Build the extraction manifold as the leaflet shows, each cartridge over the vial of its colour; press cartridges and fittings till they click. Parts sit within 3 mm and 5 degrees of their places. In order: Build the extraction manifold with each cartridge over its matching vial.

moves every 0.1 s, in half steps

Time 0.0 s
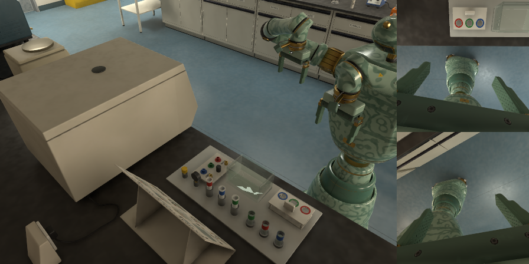C540 R595659531500600499445500583110e582634595 L606658436500600500444500583110e673619413

hold
B501499500
L501498501 B503497499
R500500500 B505493497
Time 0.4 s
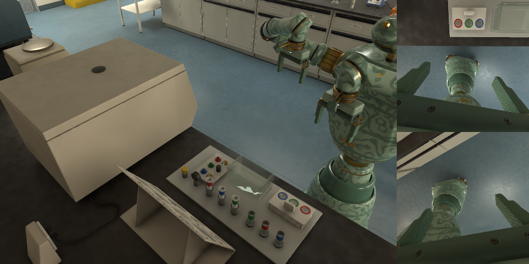C540 R594659531500600499445500583110e581634596 L605658437500600500444500583110e672619414

L499500501 B508490496
B510487495
B513484493
B515480492
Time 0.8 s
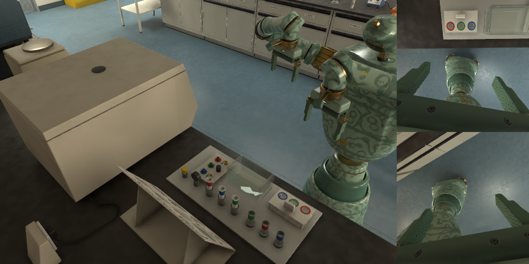C540 R586659536500600499446500584110e576634600 L596658441500600500446500584110e663619416

B517478491
B519475490
B521473489
B523471489
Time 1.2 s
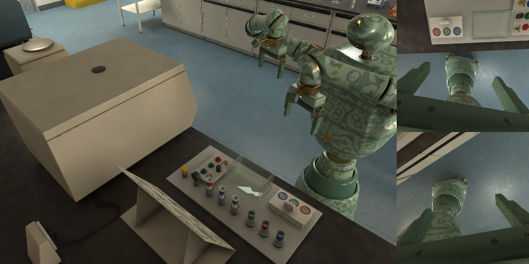C540 R573659544500600499449500586110e565634608 L580658449500600500449500586110e647619422

B524470488
B525468487
B526467487
B526466487
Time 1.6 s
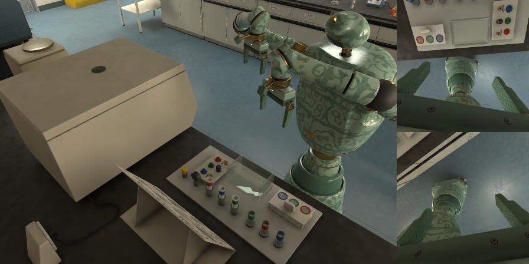C540 R557659555500600499452500588110e552634619 L560658459500600500452500588110e627619430

B526466486
B526466486
B526466487
B526466487
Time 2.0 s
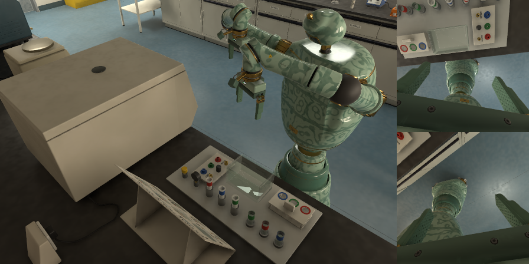C540 R541659567500600499456500590110e538634631 L539658472500600500456500590110e605619439

B526467487
B525469487
B523471488
R503498500 B521473489
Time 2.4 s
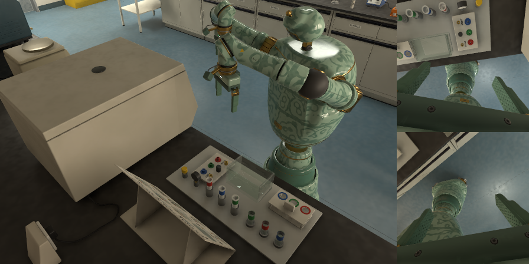C540 R526659578500600499460500592110e526634643 L521658483500600500459500591110e585619448

B520474490
B518477491
B516480492
B514482493
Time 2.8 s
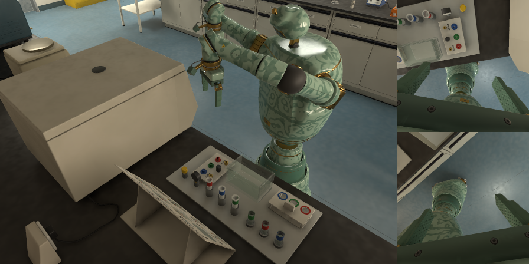C540 R515659587500600499462501593110e517634652 L508658492500600500462500592110e571619456

B511485494
B509489496
B507492497
B504495498
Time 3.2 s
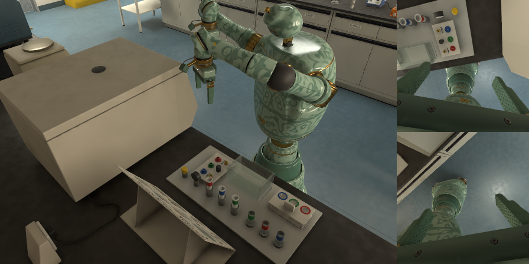C540 R511659591500600499463501593110e512634657 L502658496500600500463500593110e563619460

hold
hold
hold
hold
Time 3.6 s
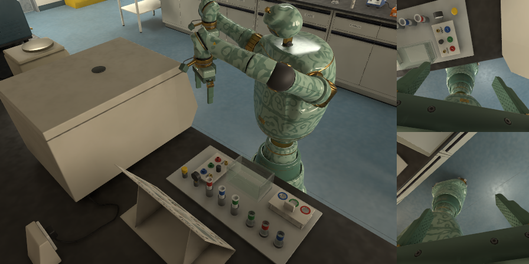C540 R511659591500600499463500593110e512634657 L502658496500600500463500593110e563619460

hold
hold
hold
L522514480500496500460
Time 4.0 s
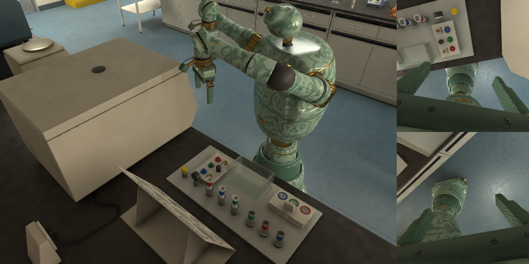C540 R511659592500600499463500593110e512634657 L503658496500600500463500593109e563619460

L541532459500494500460
L556544443500492500461
L565548434500490500500
L568552432500490500500
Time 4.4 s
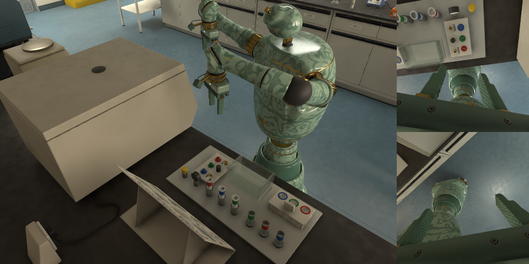C540 R511659591500600499463501593110e512634657 L515668483499600500456500590056e573623446

L569554430500488500500
L569554430500488497500
L568552432500490497500
L568552432500490500500
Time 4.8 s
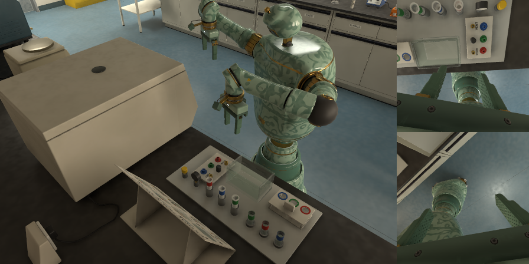C540 R511659591500600499463501593110e512634657 L530680468500600500449500586056e590632432

L568552432500490500500
L569552430500488497500
L569552430499488499500
L566552433499490499500
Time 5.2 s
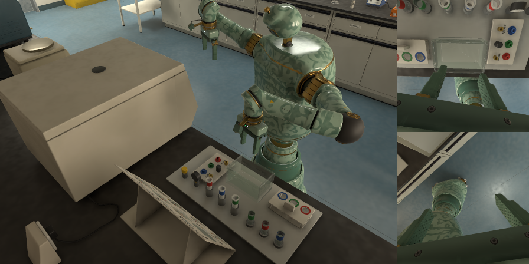C540 R511659591500600499463501593110e512634657 L543691455499600500443500582056e609643424

L568554432499490499500
L566552430500490500500
L566552430500488500500
L568552432499488499500
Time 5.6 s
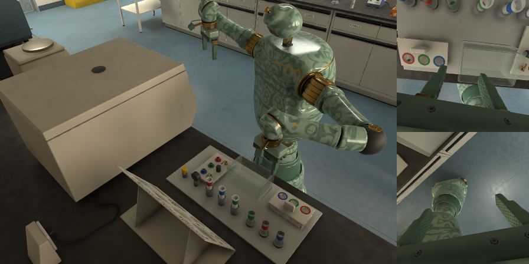C540 R511659591500600499463501593110e512634657 L560704438500600500435500576056e629655424

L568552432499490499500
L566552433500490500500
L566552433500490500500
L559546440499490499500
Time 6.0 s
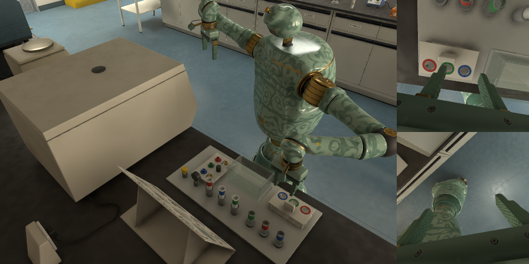C540 R511659591500600499463500593110e512634657 L575716423500600501430499571056e645662428

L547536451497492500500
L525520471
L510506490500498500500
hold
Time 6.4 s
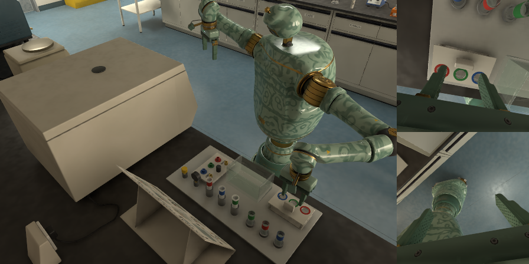C540 R511659591500600499463500593110e512634657 L580720418500600500428500569056e651664431

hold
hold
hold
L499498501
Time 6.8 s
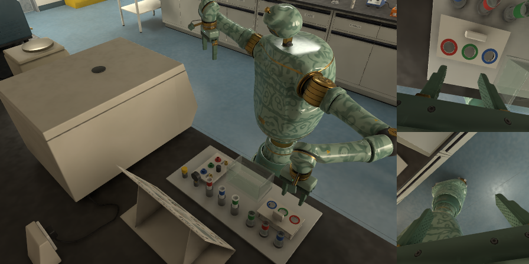C540 R511659591500600499463500593110e512634657 L580720418500600500428500569056e651664431

hold
hold
hold
L486498491
L471498478
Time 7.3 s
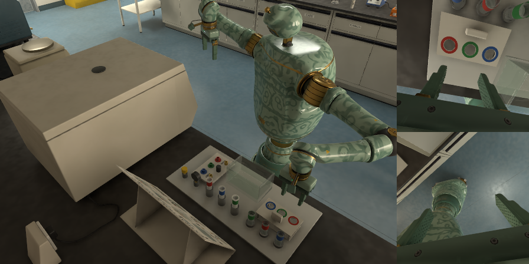C540 R511659591500600499463500593110e512634657 L578719417500600500428500569056e649664430

L456500464
L449500460
L452498463
L464498470
